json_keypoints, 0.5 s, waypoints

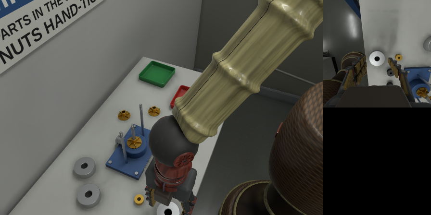R 350 487 59, 1 1 -100, 98 18 1, 73. Camera 229 692 670, 39 -56 -73, -82 -57 0
{"arm": {"points": [349.4, 486.4, 178.8, 304.3, 478.8, 58.4, 395.8, 495.4, 59.1]}}

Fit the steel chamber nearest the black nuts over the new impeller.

{"arm": {"points": [350.4, 485.5, 144.9, 305.5, 478.3, 24.5, 397.0, 494.9, 25.3]}}
